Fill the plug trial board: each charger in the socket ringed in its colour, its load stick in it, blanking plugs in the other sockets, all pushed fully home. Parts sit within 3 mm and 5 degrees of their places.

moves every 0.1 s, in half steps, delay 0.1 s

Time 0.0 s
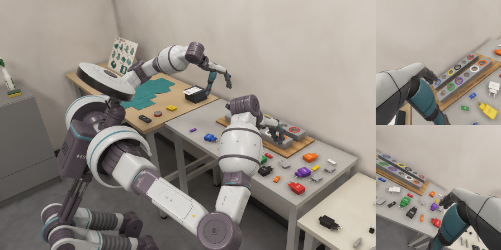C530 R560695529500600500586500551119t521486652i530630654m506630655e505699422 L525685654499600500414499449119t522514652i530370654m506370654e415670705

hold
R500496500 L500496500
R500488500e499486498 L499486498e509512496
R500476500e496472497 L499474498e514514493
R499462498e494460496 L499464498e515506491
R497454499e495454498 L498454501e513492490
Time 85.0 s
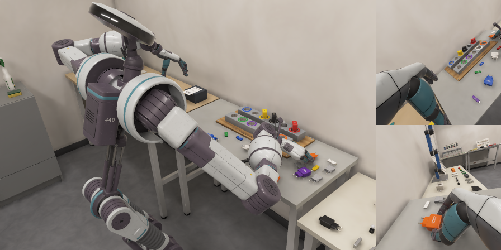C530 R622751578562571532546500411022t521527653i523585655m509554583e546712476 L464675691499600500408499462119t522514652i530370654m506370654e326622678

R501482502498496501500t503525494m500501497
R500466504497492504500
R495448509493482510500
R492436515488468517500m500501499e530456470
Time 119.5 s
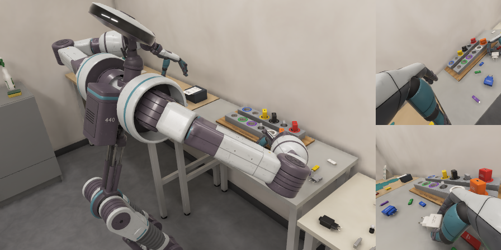C530 R564751607437571531544499590024t521527653i522588655m509555593e564679460 L464675691499600500408499462119t522514652i530370654m506370654e326622678

Rt502523494i503478494
Rt502524494i504477494m500500496
Rt502525494i504476494m500500496
Rm500500496
Rm500500496
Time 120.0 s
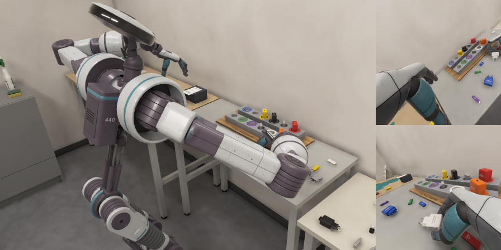C530 R564751607437571531544499590022t521529653i523587655m509555587e564679460 L464675691499600500408499462119t522514652i530370654m506370654e326622678

Rm500500496
hold
Rm500500496
R500494500499500498500
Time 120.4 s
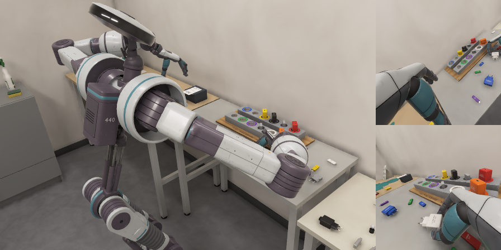C530 R564751607437571531544499590022t521529653i523587655m509555583e564679460 L464675691499600500408499462119t522514652i530370654m506370654e326622678

R501484502498500496500m500501497
R505470506495498489500
R510460511492496482500e526446514
R514448520486492469500e536426525
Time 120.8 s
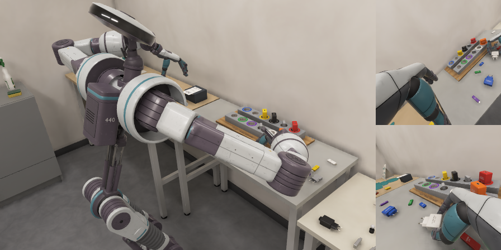C530 R565749607439573530543499590022t521529653i523587655m509556579e565676460 L464675691499600500408499462119t522514652i530370654m506370654e326622678

R518442525480490457500e538422535
R521440530476490449500
R523442529476490445500
R523446531478490444500
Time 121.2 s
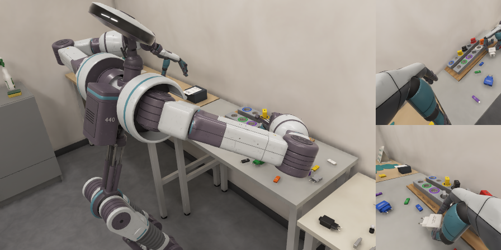C530 R569739611460590517538499593022t521529653i523587655m509556579e572662466 L464675691499600500408499462119t522514652i530370654m506370654e326622678

R523450531480490443500
R523454531480488443500t504524494m500500499
R521456530481488440500
R521462530483488440500e515474559
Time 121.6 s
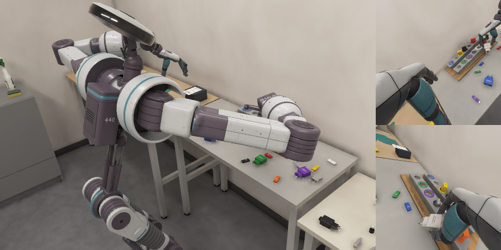C530 R577728617501600501530499595022t521529653i523587655m509556579e577654479 L464675691499600500408499462119t522514652i530370654m506370654e326622678

R520464528484488441500
R520470528484488443500
R520476528486488442500
R520486524488490446500
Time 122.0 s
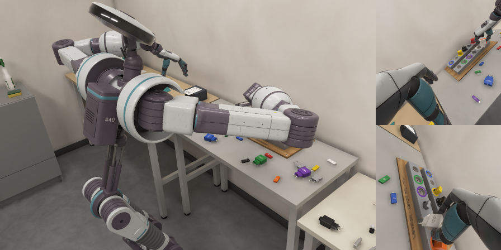C530 R582721622536593494523498597022t522529653i523587655m509556578e579651488 L464675691499600500408499462119t522514652i530370654m506370654e326622678

R516494521491490451500
R514510516493492461500e499510536
R510522513495494471500e497514528
R505526506496496482500e497514517
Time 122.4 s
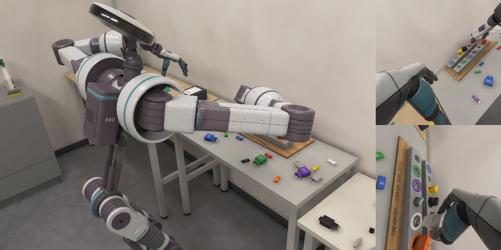C530 R587718627565576492515497599022t522529653i523587655m509556578e579651496 L464675691499600500408499462119t522514652i530370654m506370654e326622678

R502522504e497512508
Re499508503
hold
hold
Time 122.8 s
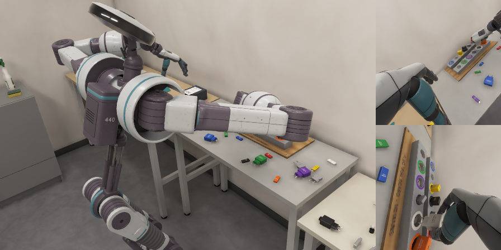C530 R588722628571570492513498599022t522529653i523587655m509556578e579654499 L464675691499600500408499462119t522514652i530370654m506370654e326622678

hold
hold
hold
R500506500499500498500t503529492i503472492
R500512500497498499500t503530491i503471491
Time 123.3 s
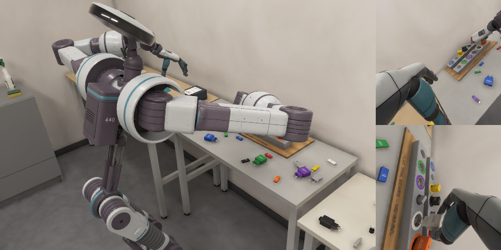C530 R588722628571570492513498599022t522529653i523587655m509556578e579654499 L464675691499600500408499462119t522514652i530370654m506370654e326622678

R500524500497498499500i504471491
R501530502
R498532501
R498522501e498506505
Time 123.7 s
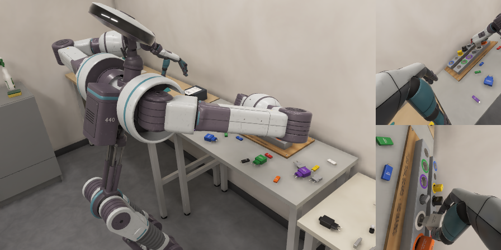C530 R588727628571570492513499599022t522529653i522587655m509556578e578657499 L464675691499600500408499462119t522514652i530370654m506370654e326622678

R500512500
hold
hold
hold
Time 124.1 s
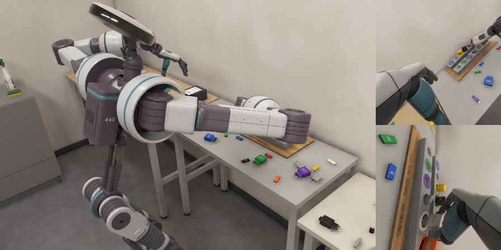C530 R588729628571569492512499599022t522529653i522587655m509556578e578657500 L464675691499600500408499462119t522514652i530370654m506370654e326622678

hold
R500508500
R500516500
R499522498
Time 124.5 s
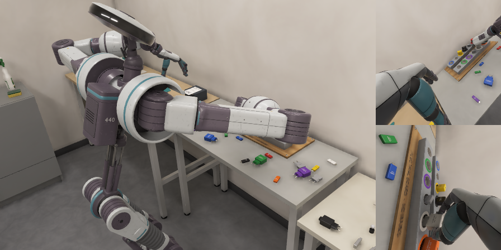C530 R588730628571569492512499599022t522529653i522587655m509556578e578657500 L464675691499600500408499462119t522514652i530370654m506370654e326622678

R501524497
R503520496
R502520495
hold
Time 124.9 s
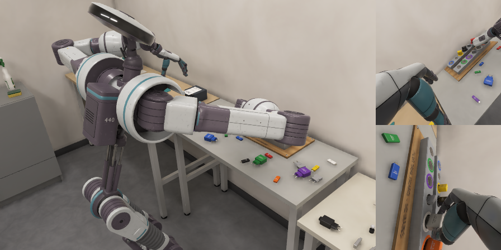C530 R588732628572569492512498599022t520530653i522587655m509556578e577659500 L464675691499600500408499462119t522514652i530370654m506370654e326622678

R503516496498500501500
R503508501
R501500502
hold
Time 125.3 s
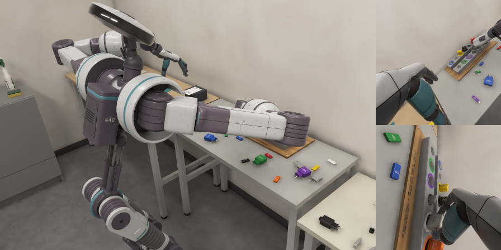C530 R588733628572569492512499599022t521529653i522587655m509556578e577660500 L464675691499600500408499462119t522514652i530370654m506370654e326622678

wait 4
R503500501t502515497i502485497
R503498501t499500500i500499500
Rt500499500i500501500
hold
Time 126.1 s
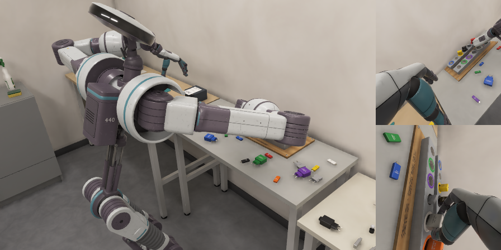C530 R588733628571570492512499599024t521527653i522588655m509556578e577659500 L464675691499600500408499462119t522514652i530370654m506370654e326622678

Rt500500499i500501500
R500498500i500501500
R499488498t499496500i499505500m500500501
R500474496t499495500i499506499m500499506
R502452486500496504500t500496501i500504500m500498509e509464476
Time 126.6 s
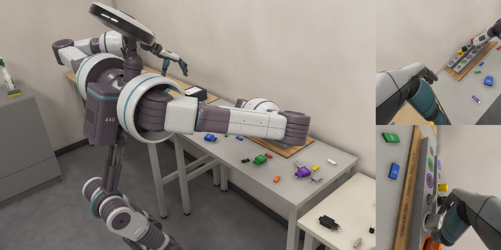C530 R588731628572569492513499599029t521525653i522591655m509556579e578659500 L464675691499600500408499462119t522514652i530370654m506370654e326622678

R509434472500494509500t500499500i500501500m500498509e511448453
R519432442501490517500i500499500m500500508e508440413
R525450416502484523500t500501500m500501506e500442377
R532478394501480530500e488446357
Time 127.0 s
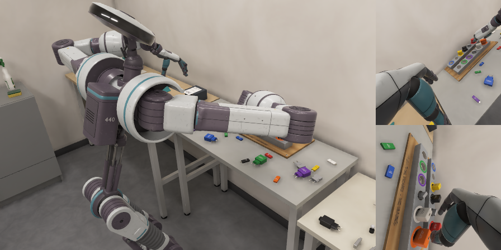C530 R590719620566575495507500600031t521523653i522594654m509554590e579650491 L464675692499600500408499462119t522514652i530370654m506370654e326622678

R535498386500478533500e479450360
R538516387498478534500e473454371
R535526391498478534500e471458390
R533532401497480532500e474462415
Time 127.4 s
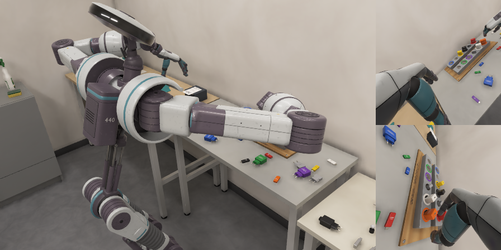C530 R597721596547588504490501599031t521523653i522593654m509555592e574638458 L464675691499600500408499462119t522514652i530370654m506370654e326622678

R532532408496482529500e477466436
R531534410495484527500e477488447
R532534412495484527500e475516447
R530542409493484528500e476536454
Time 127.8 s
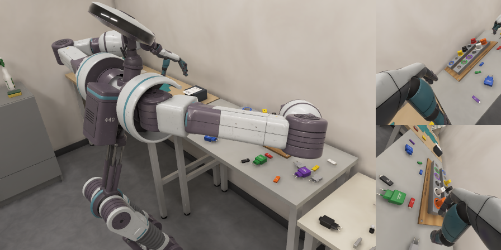C530 R602727580532594506479501598031t521523653i522593654m509555592e570634448 L464675692499600500408499462119t522514652i530370654m506370654e326621678

R531542406493482528500
R533542405491480528500
R531544410490482527500
R527542421490484522500
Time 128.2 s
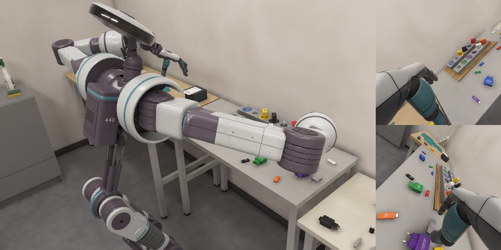C530 R607735561514599504467501594031t521523653i522593654m509555592e566641440 L464675691499600500408499462119t522514652i530370654m506370654e326622678

R521538437492486517500
R516532453495490513500
R509524472495494509500
R506516484
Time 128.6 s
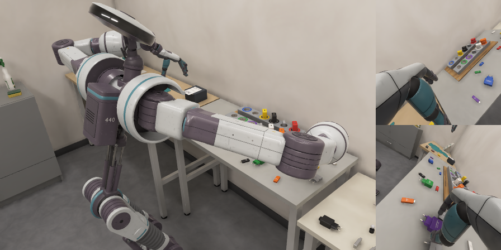C530 R610743549502600501458500591031t521523653i522593654m509555592e566645440 L465675691499600500408499462119t522514652i530370654m506370654e326622678

hold
R499504498498500501500
hold
hold
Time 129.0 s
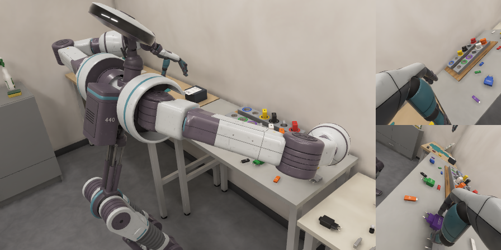C530 R610744548501600500458501591031t521523653i522593654m509555592e566645441 L464675691499600500408499462119t522514652i530370654m506370654e326622678

hold
R497502508
R492508517e509498515
R491520519498500501500
R495530513
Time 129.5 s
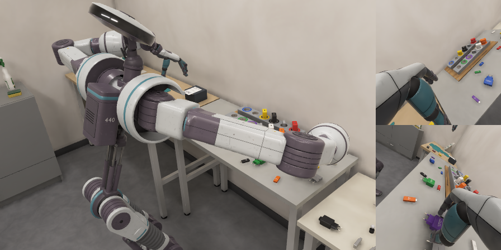C530 R610745550501600500458501591031t521523653i522593654m509555592e566645442 L464675691499600500408499462119t522514652i530370654m506370654e326622678

R498532505
R500524500
R500512500
hold
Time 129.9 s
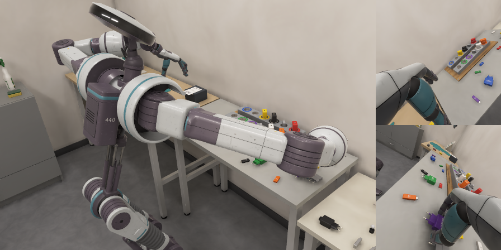C530 R609751551501600499458501591031t521523653i522593654m509555592e568648445 L465675691499600500408499462119t522514652i530370654m506370654e326622678

R500500500500498500500
hold
hold
hold
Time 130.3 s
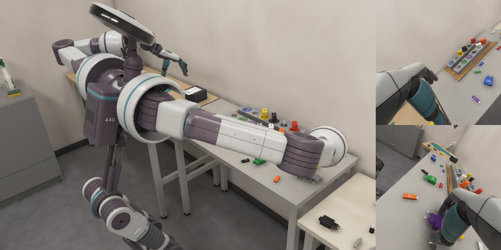C530 R609751551501600499457501590031t521523653i522593654m509555592e568648445 L464675691499600500408499462119t522514652i530370654m506370654e326622678

Rt500503500i500497500
Rt500504500i500496500
Rt500504500
Rt500504500i500496500
Rt500504500i500496500
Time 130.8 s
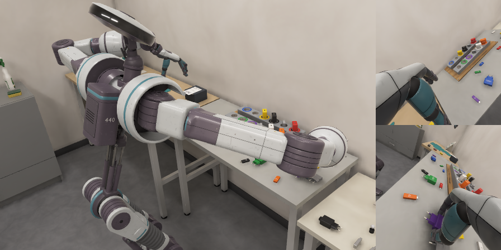C530 R609751551501600499457501590025t521527653i522589655m509555592e568648445 L464675691499600500408499462119t522514652i530370654m506370654e326622678

Rt500499500i500499500
Rt501507499i501493499m500500499
Rt501517496i502484496m500499496
Rt502525494i503477494
Rm500500496
Rt502524494i504477494m500500496
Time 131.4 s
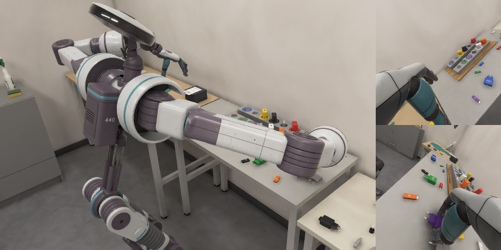C530 R609751551501600499457501590021t521529653i522587654m509554588e568648445 L464675691499600500408499462119t522514652i530370654m506370654e326622678

Rm500500496
Rm500500496
Rm500500496
hold
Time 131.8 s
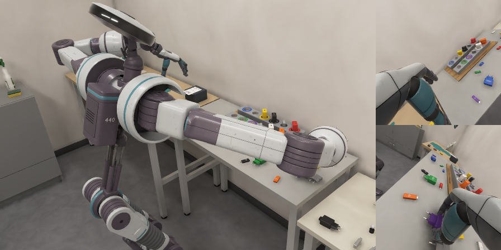C530 R609751551501600499457501590021t521529653i523587654m509554583e568648445 L464675691499600500408499462119t522514652i530370654m506370654e326622678

R501498502m500500496
R499492503
R497484504500502500500
R490476507500508500500m500502498
